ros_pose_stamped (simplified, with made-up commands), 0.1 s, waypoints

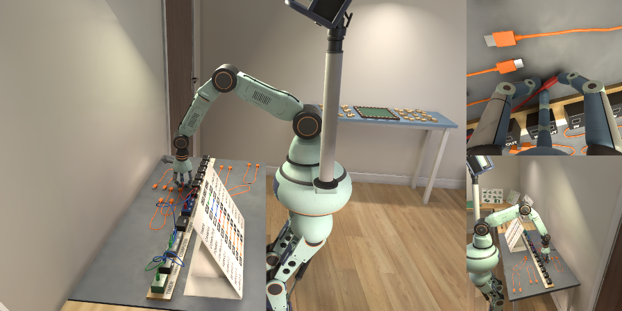R 533 -90 16, 3 -14 -99, -66 -74 9, 26, tips 0 -15 146, 28 18 148, -13 8 146. Base. Camera 201 1372 843, 6 -91 -41, -100 -8 4
pose: {position: {x: 0.5328, y: -0.0897, z: 0.0165}, orientation: {x: 0.933, y: -0.352, z: 0.038, w: 0.061}}
gripper: {position: 0.0263}
thumb: {thumb_x: 0.0000, thumb_y: -0.0154, thumb_z: 0.1465}
index: {index_x: 0.0280, index_y: 0.0176, index_z: 0.1475}
middle: {middle_x: -0.0130, middle_y: 0.0077, middle_z: 0.1463}
base: {forward: 0.0000, left: 0.0000, turn_left: 0.000}

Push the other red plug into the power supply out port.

pose: {position: {x: 0.5327, y: -0.0898, z: 0.0161}, orientation: {x: 0.934, y: -0.352, z: 0.031, w: 0.056}}
gripper: {position: 0.0221}
thumb: {thumb_x: 0.0000, thumb_y: -0.0114, thumb_z: 0.1465}
index: {index_x: 0.0278, index_y: 0.0143, index_z: 0.1454}
middle: {middle_x: -0.0100, middle_y: 0.0057, middle_z: 0.1463}
base: {forward: -0.0001, left: -0.0005, turn_left: 0.000}
